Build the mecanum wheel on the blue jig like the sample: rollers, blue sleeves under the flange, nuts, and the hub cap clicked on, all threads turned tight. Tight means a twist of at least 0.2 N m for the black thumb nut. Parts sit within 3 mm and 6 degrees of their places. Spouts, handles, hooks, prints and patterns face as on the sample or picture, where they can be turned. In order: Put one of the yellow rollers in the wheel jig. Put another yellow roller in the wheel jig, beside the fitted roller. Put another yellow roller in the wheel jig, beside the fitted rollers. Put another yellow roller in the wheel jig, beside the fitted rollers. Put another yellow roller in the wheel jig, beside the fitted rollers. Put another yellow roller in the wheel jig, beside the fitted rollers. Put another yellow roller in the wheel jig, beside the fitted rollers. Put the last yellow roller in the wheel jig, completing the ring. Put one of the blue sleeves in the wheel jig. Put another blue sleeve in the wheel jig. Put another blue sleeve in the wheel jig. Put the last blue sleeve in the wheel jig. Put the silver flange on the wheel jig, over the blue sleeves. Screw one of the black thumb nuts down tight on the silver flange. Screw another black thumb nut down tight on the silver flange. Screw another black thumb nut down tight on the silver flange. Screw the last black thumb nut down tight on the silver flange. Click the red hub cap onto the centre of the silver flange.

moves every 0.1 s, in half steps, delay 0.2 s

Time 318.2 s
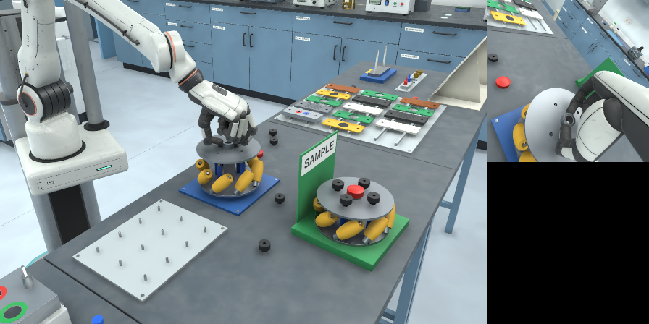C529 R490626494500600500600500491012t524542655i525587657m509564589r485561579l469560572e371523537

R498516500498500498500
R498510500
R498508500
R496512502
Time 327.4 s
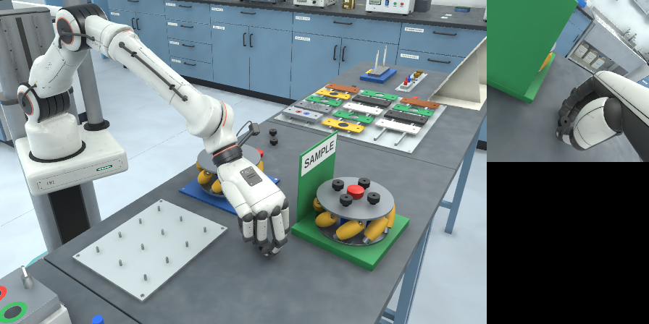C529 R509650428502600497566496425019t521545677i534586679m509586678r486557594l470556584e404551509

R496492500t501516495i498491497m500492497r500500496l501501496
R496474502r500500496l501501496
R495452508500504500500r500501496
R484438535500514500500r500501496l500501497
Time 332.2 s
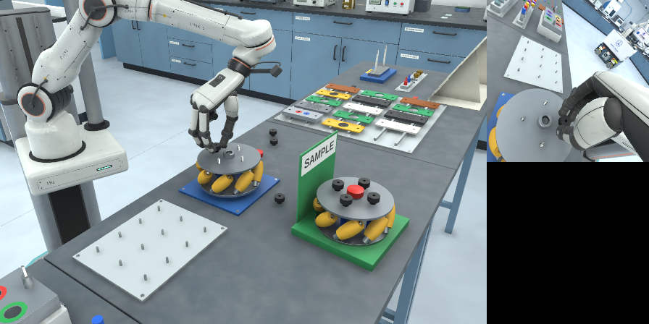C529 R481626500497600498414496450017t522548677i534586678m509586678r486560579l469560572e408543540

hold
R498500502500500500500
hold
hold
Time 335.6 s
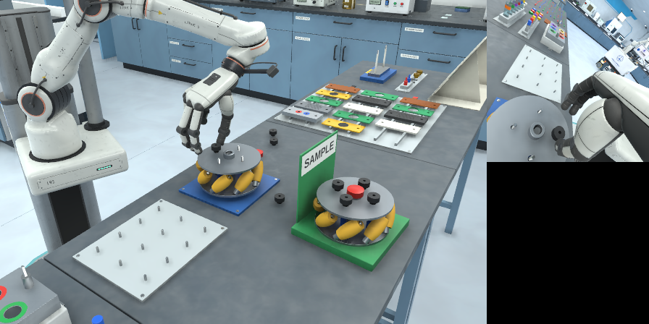C529 R476624497490599494421489440061t515522677i534604678m509604678r486557594l469556585e405540541

R482496475498496498500t506509500
R475500486498496498500t503510499
R470502496500496500500t499510499
R468504506500496500500t496510499
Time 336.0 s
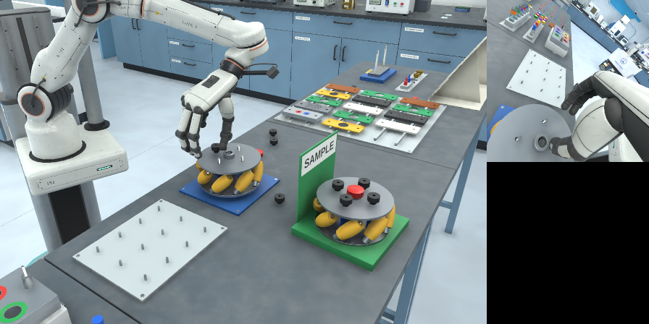C529 R475623491491599494423490437061t526522677i534604678m509604678r486557594l469556585e405540539

R473502520500494500500t492506499
R478500532t490502500
R490498533500494502500t490497500
R502502530500494502500t492493501
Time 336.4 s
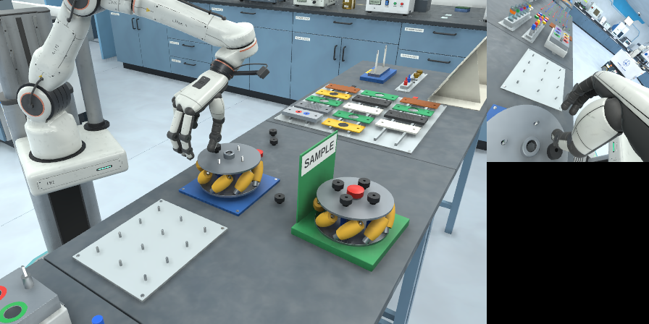C529 R470624492492599494425490435046t527537675i534604678m509604678r486557594l469556585e399536540

R514500525500494500500t494489502
R521500515500496500500t498488502
R526500502500496500500t502489501
R528500492500496500500t504491501
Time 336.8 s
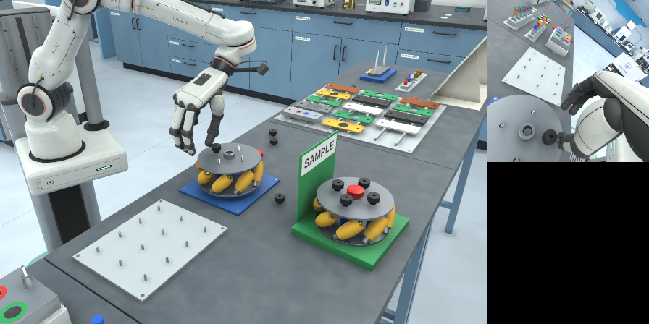C529 R471624497492599493427489432049t516534676i534604678m509604678r486557594l469556585e398535542

R517500491t507494501
Rt508498501
R498498496500500498500t508501500
Rt507503500
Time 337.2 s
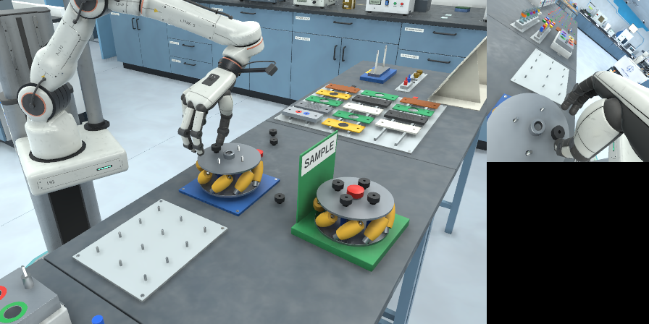C529 R476624497491599493429489431060t517522677i534604678m509604678r486557594l469556585e402538542

Rt506505500
Rt504507500
Rt504508499
Rt503509499
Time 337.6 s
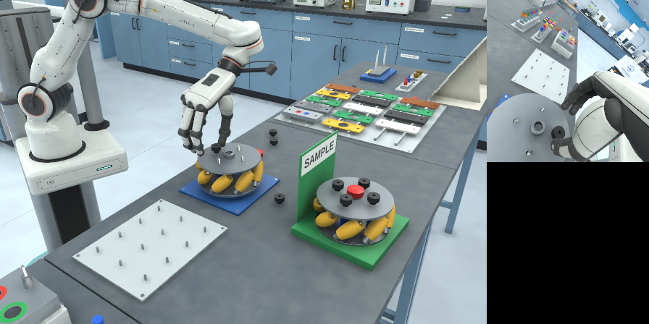C529 R476624497492599493429489431061t522521677i534604678m509604678r486557594l469556585e402537542

R498496496t503510499
R505496486t502511499
R512494475498498498500t502512499
R508490467498496498500t502513499
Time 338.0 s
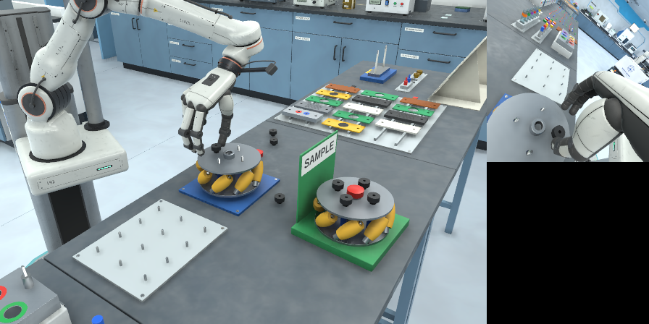C529 R476624497492599493429489430060t522523677i534604678m509604678r486557594l469556585e402537542

R498488466t502514499
R482494469500498500500t500511499
R471504480500496500500t498502500
R466506500t497494501
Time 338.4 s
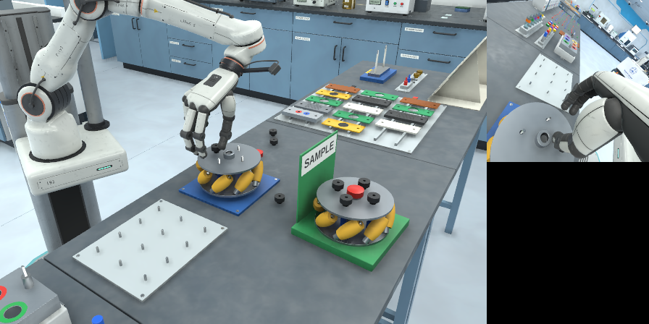C529 R478623490492599492430489429048t525535676i534604678m509604678r486557594l469556585e403538540

R469504514500498498500t497493501
R476502524500498500500t498494500
R482500531500496502500t496493500
R492500535t495490501
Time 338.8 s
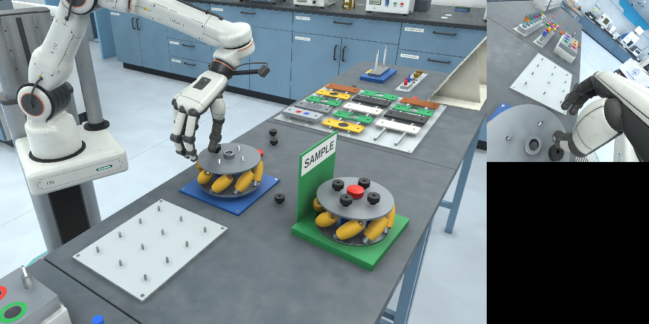C529 R472624490493599492432490428048t525535676i534604678m509604678r486557594l469556585e398534540

R502500532500496500500t495486501
R516500525t497484502
R525500514500496500500t501485501
R530500502
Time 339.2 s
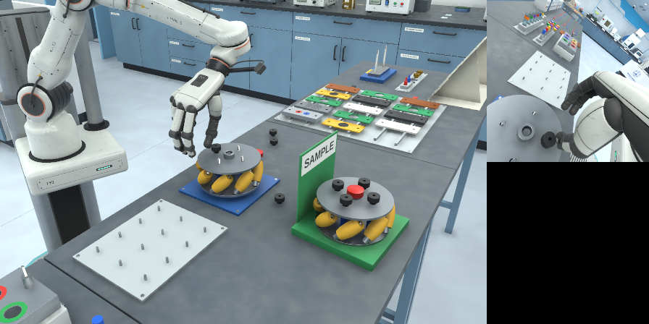C529 R471624496493599492434489426051t518532676i534604678m509604678r486557594l469556585e395533543

R527498490500498500500t504495501
R523496480t503500501
R518494475502496500500t502506500
R512490471t502508499
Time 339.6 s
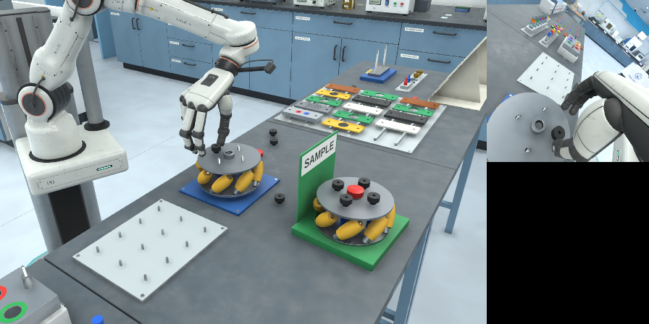C529 R477624496492599492435489425063t520519677i534604678m509604678r486557594l469556585e400536543

R500488470500496498500t501509499
R482494471t501508499
R466502478498498498500
R464506498t499501500
